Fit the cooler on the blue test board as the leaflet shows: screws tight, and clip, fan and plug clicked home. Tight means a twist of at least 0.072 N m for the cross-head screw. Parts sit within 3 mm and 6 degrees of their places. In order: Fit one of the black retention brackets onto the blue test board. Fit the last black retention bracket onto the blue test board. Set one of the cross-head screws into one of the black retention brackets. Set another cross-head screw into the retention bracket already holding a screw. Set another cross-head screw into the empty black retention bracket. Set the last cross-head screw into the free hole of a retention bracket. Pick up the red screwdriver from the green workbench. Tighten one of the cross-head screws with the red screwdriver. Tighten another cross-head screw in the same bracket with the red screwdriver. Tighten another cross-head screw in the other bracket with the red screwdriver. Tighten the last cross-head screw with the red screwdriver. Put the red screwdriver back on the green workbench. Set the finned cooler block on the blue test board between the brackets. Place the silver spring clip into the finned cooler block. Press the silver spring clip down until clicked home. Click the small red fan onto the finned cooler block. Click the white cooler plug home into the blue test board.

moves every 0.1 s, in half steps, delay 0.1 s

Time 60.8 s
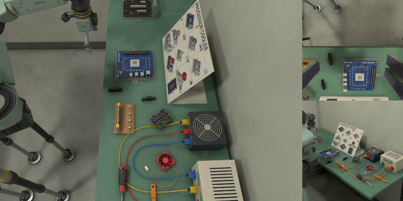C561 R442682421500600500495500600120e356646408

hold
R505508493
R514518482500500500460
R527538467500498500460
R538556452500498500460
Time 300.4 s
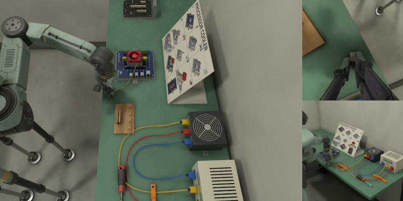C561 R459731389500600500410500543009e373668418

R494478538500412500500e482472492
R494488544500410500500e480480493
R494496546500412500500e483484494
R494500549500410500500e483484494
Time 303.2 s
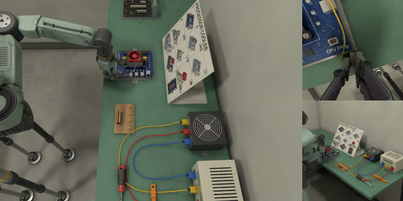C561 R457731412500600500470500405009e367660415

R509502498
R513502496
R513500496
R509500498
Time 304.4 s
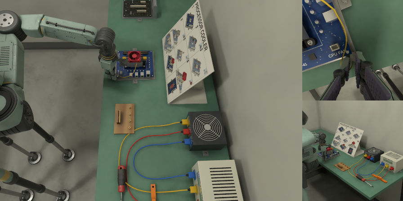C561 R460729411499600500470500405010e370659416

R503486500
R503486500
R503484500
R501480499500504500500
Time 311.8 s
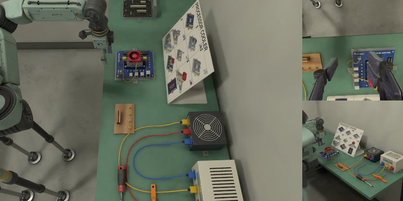C561 R457693410500600500501500600060e368645411

hold
hold
hold
hold
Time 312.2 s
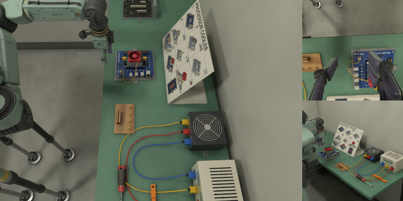C561 R457693410500600500501500600060e368645411

hold
hold
hold
hold
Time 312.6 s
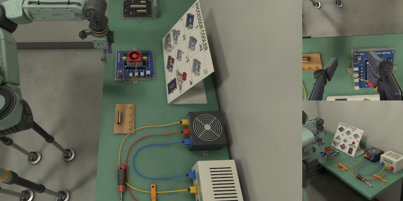C561 R457693410500600500501500600060e368645411

done
